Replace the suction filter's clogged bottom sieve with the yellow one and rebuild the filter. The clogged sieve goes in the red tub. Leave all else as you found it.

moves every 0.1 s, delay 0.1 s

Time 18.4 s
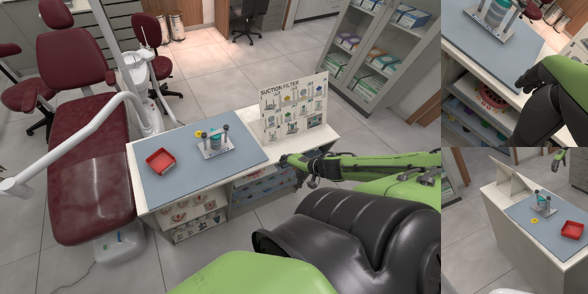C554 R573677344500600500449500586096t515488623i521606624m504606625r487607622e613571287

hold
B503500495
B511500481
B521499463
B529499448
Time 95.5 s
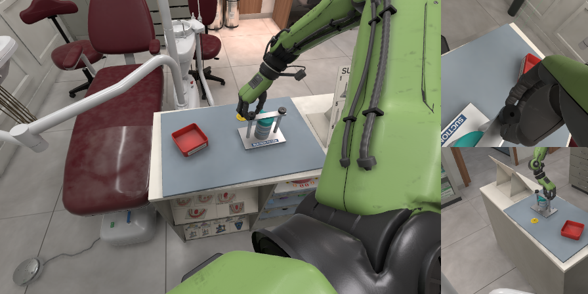C554 R529619373509599506410510458021t515530624i524566626m506564625r490540565e563521333

R500500500500497499500t502516494i499489497m500493497r500500497
R500499499500490499500r500500497
R500499499500482499500t502517494i498487496m500493497
R501499500499476499500t502520493m500492497r500500497
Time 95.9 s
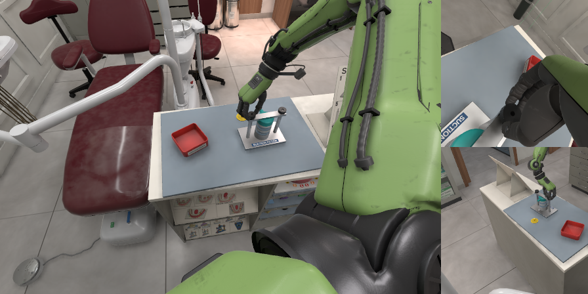C554 R530619373509599507413511452019t515531623i524566625m506564624r490540562e561521334

R501499500498473499500t502521492i498486495m499491496r500501497
R501500500498471501500t503521492
R502500500497471504500i498486496r500501498
R502499501498472507500r500501498
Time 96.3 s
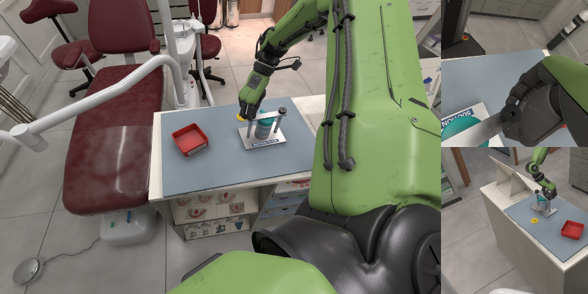C554 R530619373506600507438509422018t514532623i524566625m505564624r490541558e552524337

R502499501499476508500
R502499500499486505500
Rt504519493i499485495r500502499
hold
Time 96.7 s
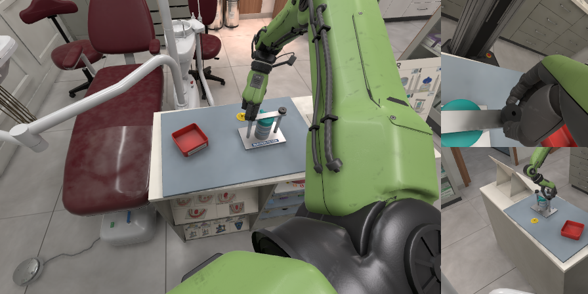C554 R530619373494600504466502406018t514532623i523567625m505564624r490542556e547528339

Rt504518494
Rt503513496i499489497m501493497
Rt501505499i499497499m500498499r500499500
R501499500500502499500t500499500i500501500m500501500
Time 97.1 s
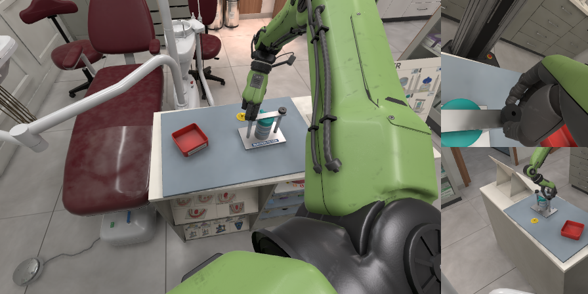C554 R530619373494600504467502406019t514532623i524566625m506565624r490544555e546528340

R501499500501512495500t500498500i500502500m499502500
R500500499502523492500t500497500i500503500m500503500
R499499499503530493500t501496500i500504500m500503500
R499499499503533495500t501493501i500504500m501504500r500499505
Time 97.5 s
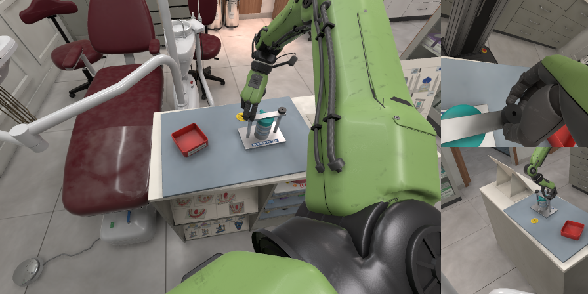C554 R530619373504600506446507416025t513529623i524569625m505568625r490543555e551524338

R499500499503533498500t501494501i500502500m501504500r500498507
R499500499502533501500m501502500r500498508
R499499500500535502500r500499505
R500499501497537503500t501499500r500500504
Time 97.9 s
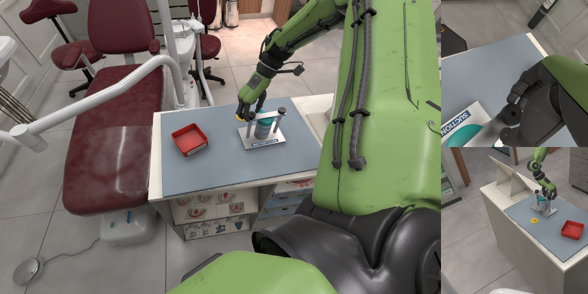C554 R530619373509599507415511448034t514523624i524572625m506572625r490541562e560521334

R501499501493539503500r500500502
R501500502489541503500
R500500502488538503500
R500500502489531504500
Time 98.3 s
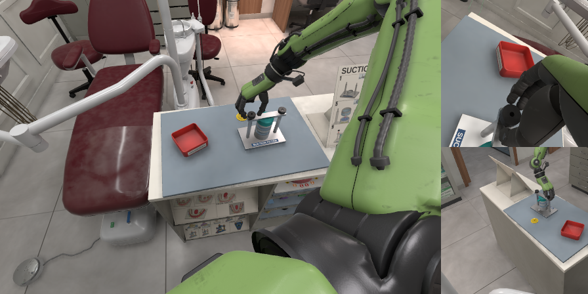C554 R530619373504599489401505511035t515522624i524572625m506572625r490540566e574523329

R501500501493518503500
R501500500498506501500
hold
hold
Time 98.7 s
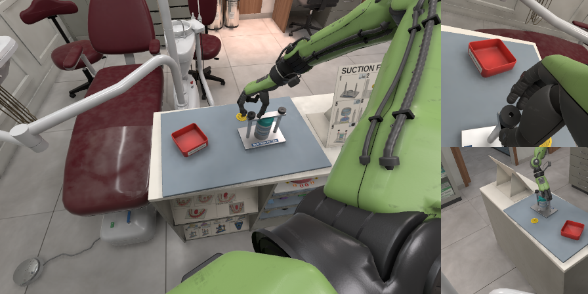C554 R529619373497598481406504533035t515522624i524572625m506572625r490540566e577524328

Rt500503500i500496500m500496500
Rt500504500i500495500
Ri500495500m500496500
R499500500500499499500t500503500i500495500m500496500
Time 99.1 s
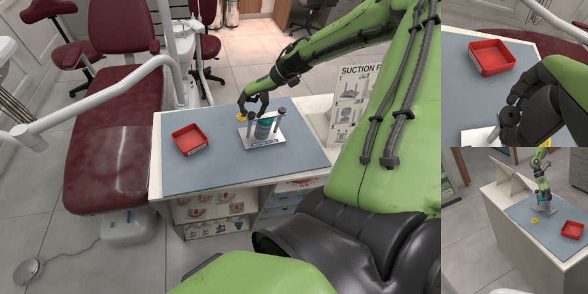C554 R529619373497598481406504533029t515525624i524568625m506569625r490540566e577524328

R499500500501498499500t500503500i500496500m500496500
Rt500503500
R500499499501499500500t500507498i499496499m500497499
R500499499501496500500t502522493i498489496m499491496r500500498
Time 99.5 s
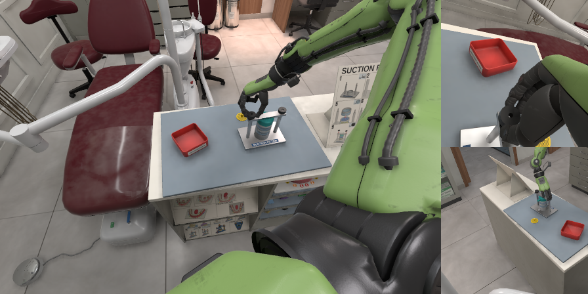C554 R529619373498598482405504531023t515527624i524565626m506565625r490540566e576524328

R500500498505487498500t502523492i498488496r500500497
R499500498509476497500
R499499497511467497500t502522492i498486495m500493497r500500497
R499499498511462497500t502520493r500500497
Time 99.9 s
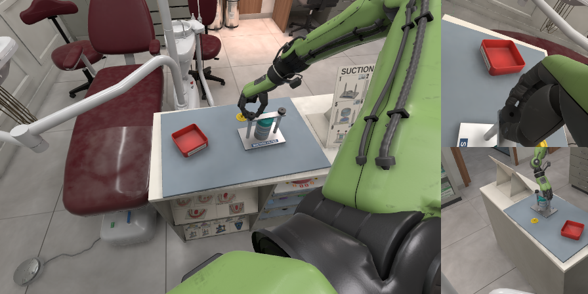C554 R530620373504599489401505512018t515530623i523565625m505562624r490540563e574523329

R500500498508461497500
R500500499505462497500i499487496r500500497
R501500500502464497500
R501500501499465498500
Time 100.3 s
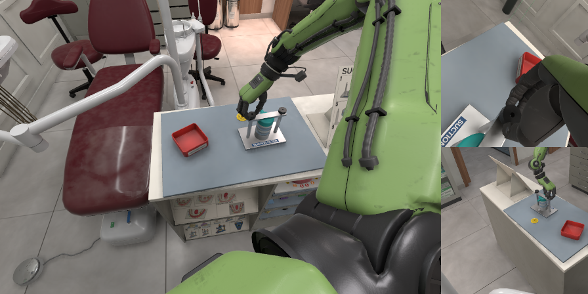C554 R530619372509599506411510457018t514530623i523564625m506562624r490540560e563521333

R502501501498466500500t504517494i498488496m500493497r500501498
R502501502497466503500t505515495
R503501502497469506500t505514496i498489497
R503501502498474508500t504514496m500493498r500501499
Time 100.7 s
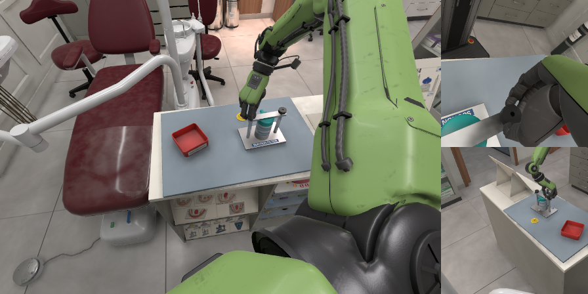C554 R530619373504600506445507417018t514531623i524565625m506563624r490541557e550525338

R502501502499485506500t504515495m500493497
R502501501500495502500
hold
Rt504518495i498486496m500492497r499501499
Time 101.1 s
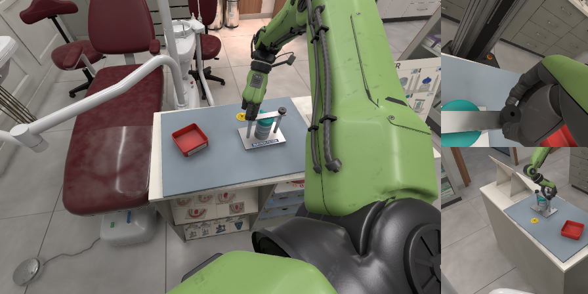C554 R530619373494600504467502406018t514531623i523565625m506563624r490542556e546528340

Rt504519493i498486495m500491496
R502497501e500496500
R502492501t504518494i498487496e500491500
R501490501m500493497e500490500
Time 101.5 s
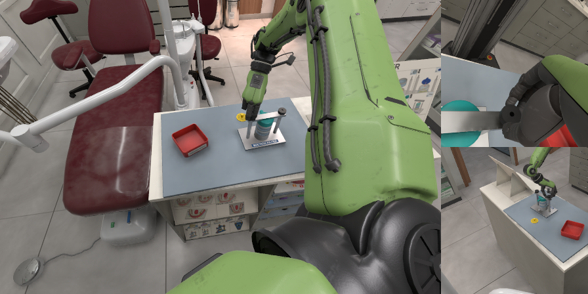C554 R530619373494600504467502406018t515531623i523565625m506562624r489543555e546529340

R500494500e500494500
hold
hold
Rt502517495m499494498
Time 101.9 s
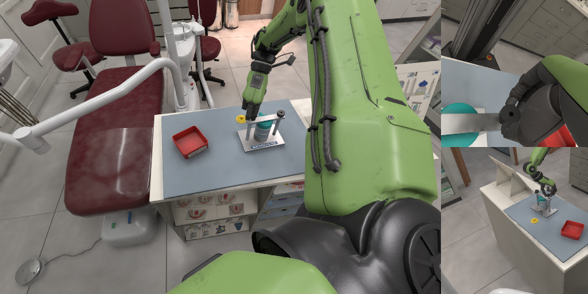C554 R530619373494600504467502406018t516530623i523565625m506562623r489543555e546528340

Rt502516495i499488496m499495498
hold
R500496500e500496500
R500489500e500489500
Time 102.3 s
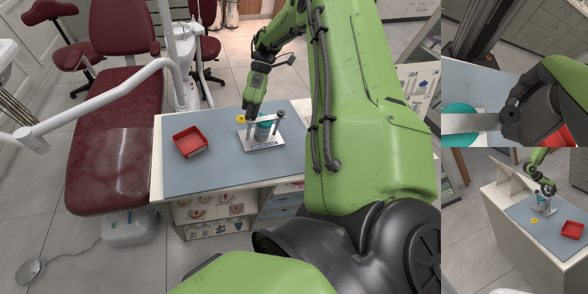C554 R530619373494600504467502406018t516530623i524564625m505562624r489543555e546528340

R500481500e500482500
R500475499e501478500
R500473499e501476499
R500475499e501477500
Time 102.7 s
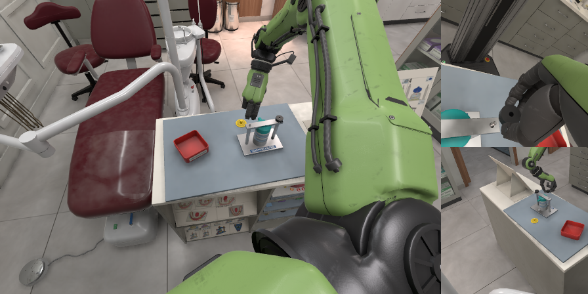C554 R530618373494600504466502406018t516530623i524564625m505562624r489543555e546527340

R500479500e500479500
R500485500e499482501
R500493500e499490501
hold
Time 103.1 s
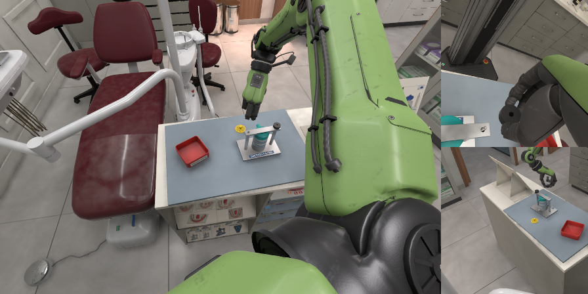C554 R530619373494600505467502406018t516530623i524564625m505562624r489543555e546529340

hold
hold
hold
R505505498501505499500
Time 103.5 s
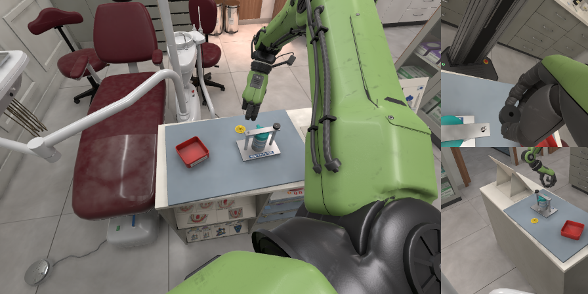C554 R530620373494600504467502406018t516530623i524564625m505562624r489543555e546528340

R510512496501511499500
R514517495502515498500
R516519495502518498500
R515519493501518498500t501516495
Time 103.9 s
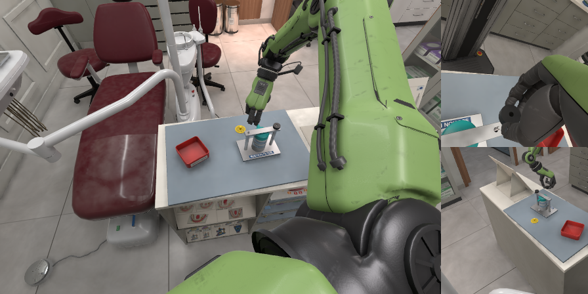C554 R535627371498600507447505415018t516530623i524564625m505562624r489543555e554529339

R513518492501518498500
R512518492501519498500
R511518491501519499500
R510518490500518499500
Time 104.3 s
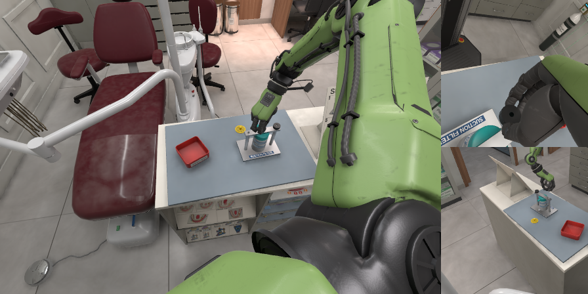C554 R541635368503600508426507434018t515530623i524564625m505562624r489543555e565532336

R509517490500518499500
R507516489499518499500
R506515489499518499500
R506515489499518500500
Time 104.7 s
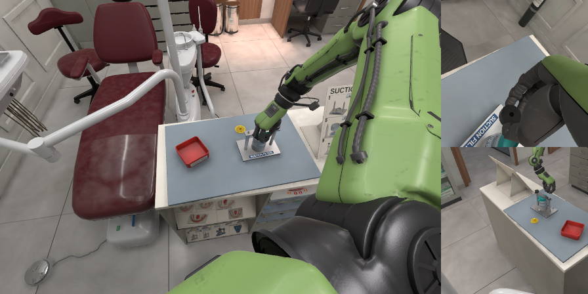C554 R545642363506600506410508456018t515530623i524564625m505562624r489543555e573535333

R505514488499519500500
R504514487498519500500
R503513487498518500500
R502512488498518501500
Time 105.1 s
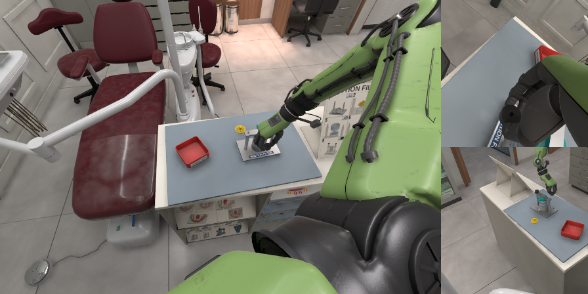C554 R547648358507600501402507480018t514530623i524564625m505562624r489543555e580538330

R501511488498518501500
R500511487498518501500
R499510487498518501500
R498509487497518502500
